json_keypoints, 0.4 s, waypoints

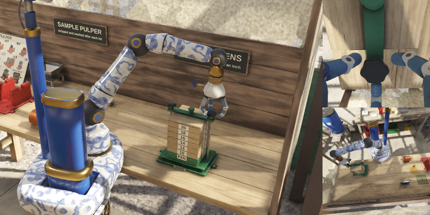R 221 -478 1069, 2 1 -100, 73 -69 1, 50, tips 0 -33 147, 29 16 146, -29 17 147. Base. Camera -1229 -609 1859, 86 21 -47, 25 -97 3
{"arm": {"points": [218.6, -479.4, 1189.2, 195.3, -454.3, 1069.0, 246.1, -502.2, 1069.5], "thumb": [0.0, -32.6, 146.6], "index": [28.8, 16.3, 146.1], "middle": [-28.6, 16.7, 146.9]}, "base": [0.0, 0.0, 0.000]}

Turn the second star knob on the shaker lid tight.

{"arm": {"points": [218.2, -479.7, 1190.4, 188.9, -482.6, 1069.9, 251.8, -474.0, 1071.1], "thumb": [0.0, -29.6, 146.7], "index": [25.8, 15.3, 146.1], "middle": [-24.6, 14.7, 145.9]}, "base": [0.5, -0.1, 0.001]}
